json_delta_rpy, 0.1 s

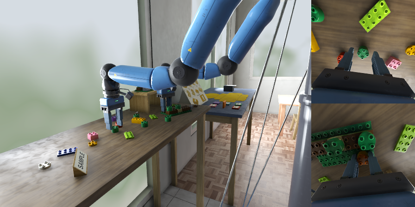R 551 -63 935, 0 0 -100, 25 97 0, 30. L 555 307 943, 0 0 -100, -8 100 0, 50. Base. Camera -88 787 1198, 63 -75 -21, -77 -64 -4

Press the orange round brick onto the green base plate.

{"right": {"grip": 0.00}, "left": {"position": {"x": -0.1, "y": 0.0, "z": -3.8}}}
